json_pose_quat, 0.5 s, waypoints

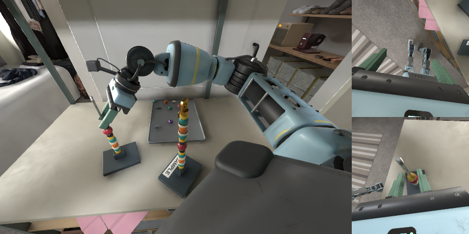R 537 -91 210, 18 66 -73, 96 -26 0, 31. L 318 181 287, 0 0 -100, 0 -100 0, 110. Base. Head -43 40. Camera 181 -58 466, 56 -52 -65, -68 -73 0
{"right": {"position": [0.537, -0.091, 0.210], "rotation": [0.221, -0.739, -0.565, -0.292], "gripper": 0.031}, "left": {"position": [0.318, 0.181, 0.287], "rotation": [0.000, -1.000, 0.000, 0.001], "gripper": 0.110}, "base": [0.000, 0.000, 0.000], "head": [-0.747, 0.704]}

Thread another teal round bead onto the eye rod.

{"right": {"position": [0.541, -0.176, 0.199], "rotation": [0.216, -0.748, -0.554, -0.295], "gripper": 0.034}, "head": [-0.744, 0.704]}
